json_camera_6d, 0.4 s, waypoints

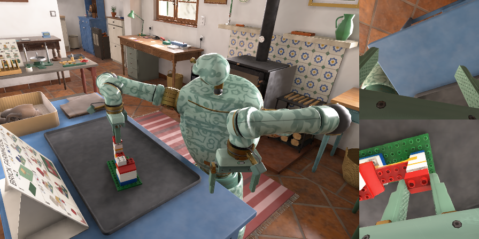R -256 74 970, -4 89 46, -45 -43 78, 30. L 151 196 683, -5 89 45, -99 -1 -10, 110. Base. Camera 664, 4 -89 -46
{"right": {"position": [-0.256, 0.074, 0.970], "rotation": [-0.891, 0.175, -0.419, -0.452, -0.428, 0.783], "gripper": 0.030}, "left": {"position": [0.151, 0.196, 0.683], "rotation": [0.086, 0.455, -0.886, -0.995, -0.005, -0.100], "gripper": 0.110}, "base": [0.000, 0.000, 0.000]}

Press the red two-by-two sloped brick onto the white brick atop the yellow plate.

{"right": {"position": [-0.256, 0.084, 0.975], "rotation": [-0.891, 0.176, -0.418, -0.452, -0.429, 0.782], "gripper": 0.000}, "left": {"position": [0.152, 0.196, 0.683], "rotation": [0.087, 0.455, -0.886, -0.995, -0.005, -0.100], "gripper": 0.110}, "base": [0.000, 0.000, 0.000]}
